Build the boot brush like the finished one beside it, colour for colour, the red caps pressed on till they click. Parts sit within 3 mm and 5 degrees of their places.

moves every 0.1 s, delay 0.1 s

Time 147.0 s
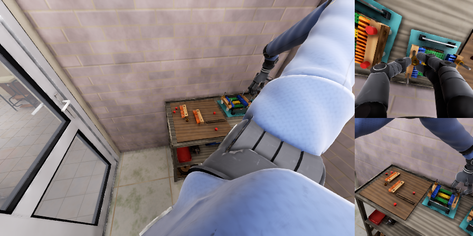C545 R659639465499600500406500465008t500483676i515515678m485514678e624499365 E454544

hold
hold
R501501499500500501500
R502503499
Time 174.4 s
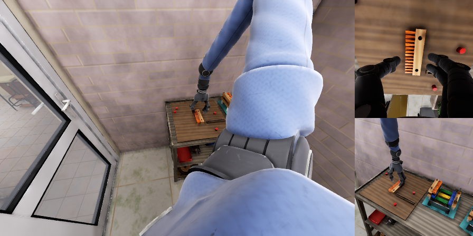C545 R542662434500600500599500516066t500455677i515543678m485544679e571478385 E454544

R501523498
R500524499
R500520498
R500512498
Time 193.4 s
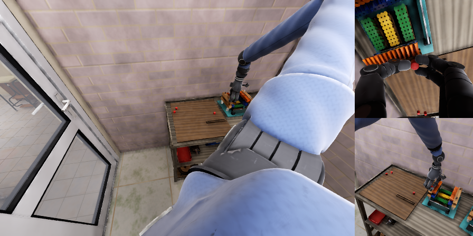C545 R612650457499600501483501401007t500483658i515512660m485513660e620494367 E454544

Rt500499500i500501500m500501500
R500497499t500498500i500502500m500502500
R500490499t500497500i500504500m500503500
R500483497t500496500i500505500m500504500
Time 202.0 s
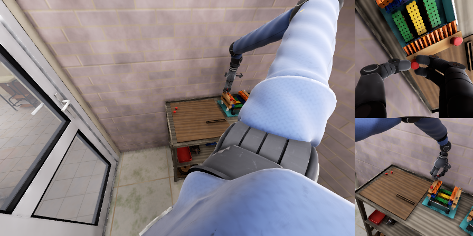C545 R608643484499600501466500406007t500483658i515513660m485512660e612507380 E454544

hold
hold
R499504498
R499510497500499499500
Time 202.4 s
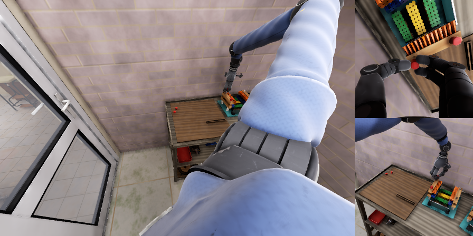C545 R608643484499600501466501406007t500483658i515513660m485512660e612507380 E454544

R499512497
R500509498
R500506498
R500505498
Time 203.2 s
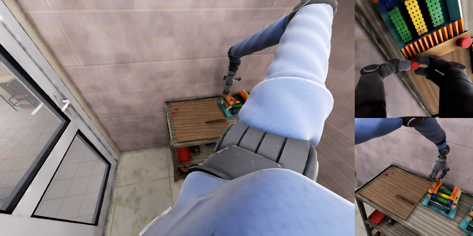C545 R607650484500600501467501406007t500483658i515513660m485512660e612511382 E454544

hold
Rt500503499i500497499m500498499
Rt500499500i500499500m500499500
Rt500498500i500502500m500502500
R500496498t500497500i500503500m500503500
R500489498t500497500i500504500m500504500
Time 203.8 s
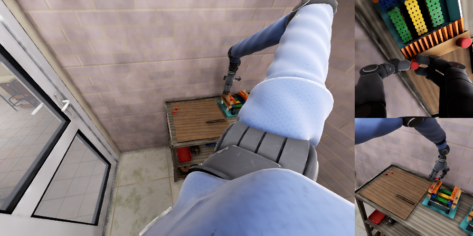C545 R607650484500600501467501406010t500481658i515514660m485513660e612511382 E454544

R499483497t500493500i500509500m500511500
R496484489i500509500
R494490482t500496500i500506500m500507500
R494495482t500499500i500503500
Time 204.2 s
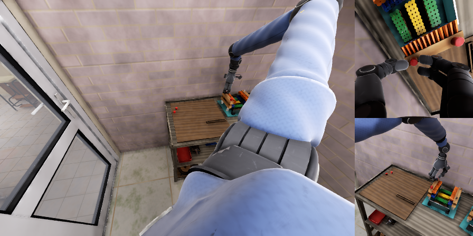C545 R606645481500600501467501406026t500475658i515523660m485523660e614506378 E454544

R496498487
R498501493
R499502498
R500504498
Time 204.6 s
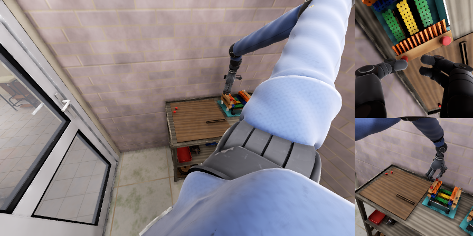C545 R605645478500600501467501406027t500474658i515524660m485524660e615505377 E454544

R500505498
R500506497t500500501
R500508497
R500508497t500499503
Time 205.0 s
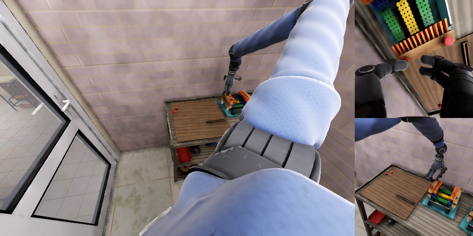C545 R605647478500600501467501406026t500475657i515524660m485524660e615506377 E454544

hold
hold
Rt500498505
R499505496
R499498496t500497506
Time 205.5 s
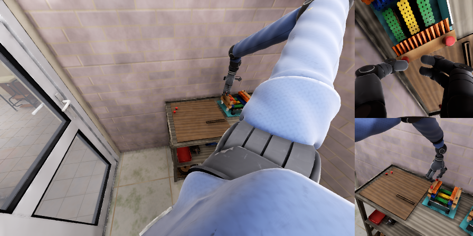C545 R605647479501600502467502406026t500476656i515524660m485524660e616506378 E454544

R497489496
R485483493499498501500
R470481490499496501500t500499500
R453490486500493500500t500501498e487492506
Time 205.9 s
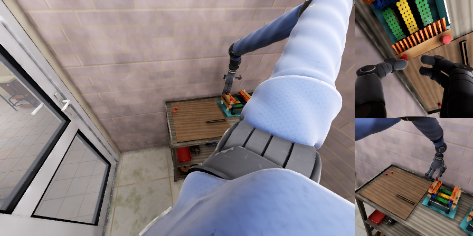C545 R603644477500600501468501405028t500473662i515524660m485524660e615503376 E454544

R441502484500491500500t500502497
R437510483500489500500
R437511484500488500500
R438511484500487500500
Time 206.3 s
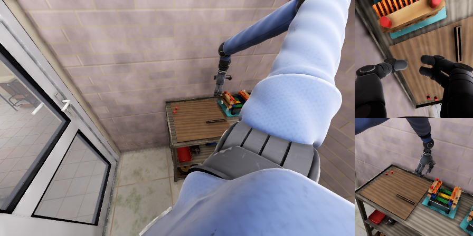C545 R576644470501600501482501402027t500475659i515524660m485524660e608500379 E454544

R438510484500486501500
R436510483500485501500e473504519
R437509483500486501500e468503520
R437510483500486501500
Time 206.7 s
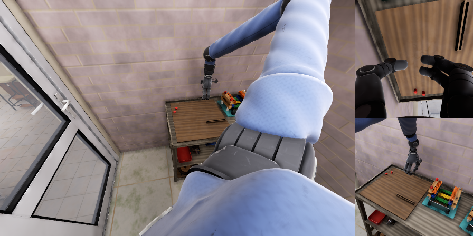C545 R549650464501600501503501400027t500475659i515524660m485524660e596499386 E454544

R438510484500486501500
R438510484500486501500
R437509485500487501500
R438510484500488501500
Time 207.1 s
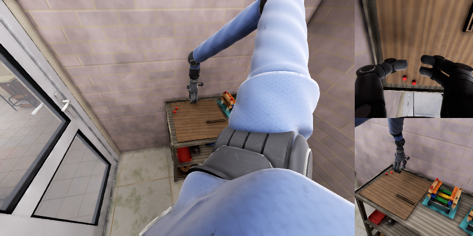C545 R526655458501600501521501402027t500475659i515524660m485524660e584499392 E454544

R441509485500489501500
R448507487500492501500
R459505490500495501500
R473503492500497501500
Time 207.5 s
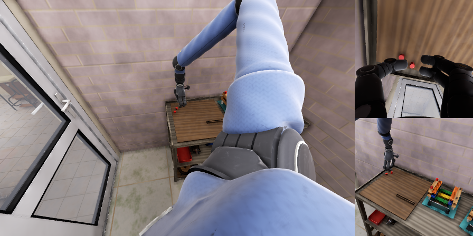C545 R499660451501600501537500407027t500475659i515524660m485524660e562499399 E454544

R484501495500498501500
R493499497
hold
hold
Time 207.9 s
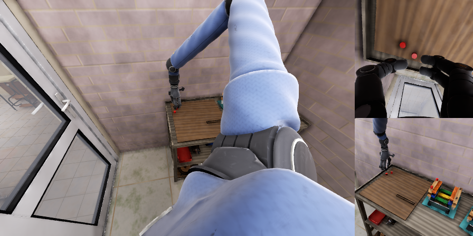C545 R492661449501600501540500408027t500475659i515524660m485524660e558499399 E454544

hold
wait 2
R501498500
hold
hold
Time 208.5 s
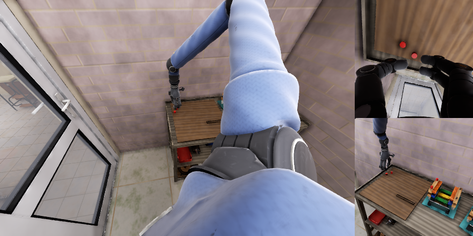C545 R492661450500600501539500408027t500475659i515524660m485524660e559499399 E454544

hold
R498506498
R497514497500500501500
R497525497
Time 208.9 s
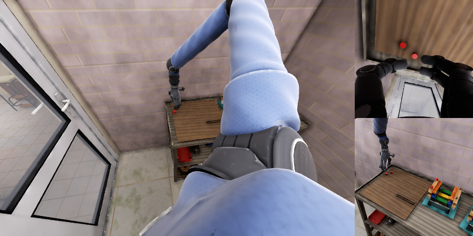C545 R492663450500600500539500408027t500475659i515524660m485524660e557501401 E454544

R499531498
R500530499
R500523498
R500516498
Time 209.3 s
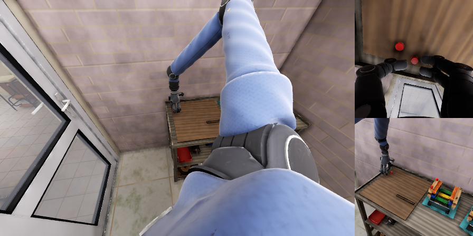C545 R491675449500600500539500408027t500475659i515524660m485524660e554507403 E454544

R500509498
R500503499
hold
hold
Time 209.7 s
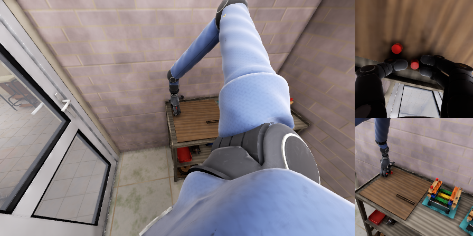C545 R491680449499600500539501408027t500475659i515524660m485524660e553511405 E454544

hold
Rt500505500i500495500m500495500
hold
Rm500495500
Rt500503500i500495500m500495500
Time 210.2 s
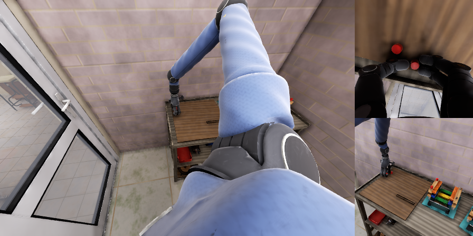C545 R491680449499600500539501408019t500479659i515520660m485520660e553511405 E454544

Rt500503500i500495500m500495500
Ri500495500m500495500
Rt500503500i500495500m500495500
Rt500499500i500495500m500499500
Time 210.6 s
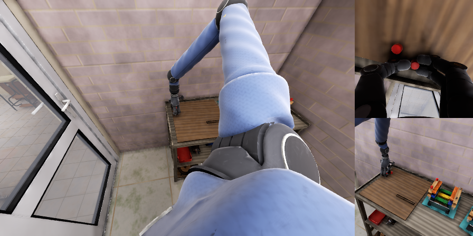C545 R491680449499600500539501408011t500482659i515515660m485515660e553511405 E454544

Ri500495500m500501500
Rt500501499i500500499m500498499
Rt500505497i500499498m500496498
Ri500500499
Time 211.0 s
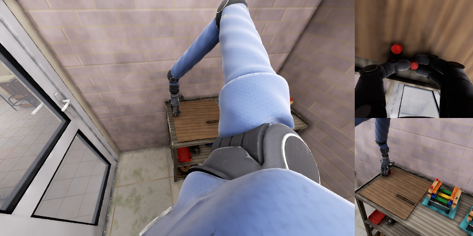C545 R491680449499600500539501408010t500481659i515513660m485515660e553511405 E454544

Rt500503498m500498499
Rt500503499i500498499m500497499
R500494499
R500486499
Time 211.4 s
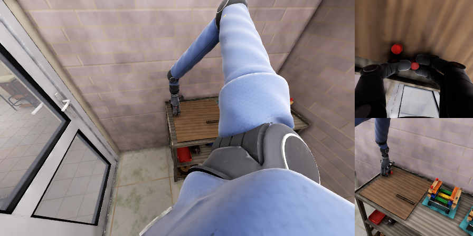C545 R491680449499600500539501408009t500482658i515513660m485514660e553511405 E454544

R509478501t500504498i500497498m500496498
R523473504i500497499
R539475508t500505498
R553479512i500497499m500496498
